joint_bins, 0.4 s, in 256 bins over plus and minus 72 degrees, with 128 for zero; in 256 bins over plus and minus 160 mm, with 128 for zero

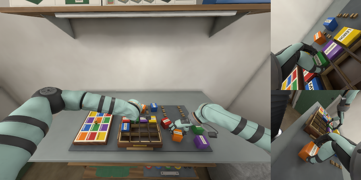R joints 48 68 -43 108 119 -72 -21, 452 -208 59, -1 0 -100, 18 98 0, 44, tips 13 8 105, 20 65 105, 5 65 105. L joints 97 38 -93 102 77 -86 123, 530 30 71, -1 2 -100, -100 -4 1, 43, tips 12 -11 105, 20 -66 106, 5 -66 106. Torso joints 236. Base. Camera 158 4 539, 83 5 -56, 6 -100 -1

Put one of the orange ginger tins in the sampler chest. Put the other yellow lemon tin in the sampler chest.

128 128 128 128 128 128 128 90 128 131 128 127 127 128 128 126 128 129 129 129 128 130 127 127 160 128 132 128 128 124 128 128 123 128 128 128 128 128
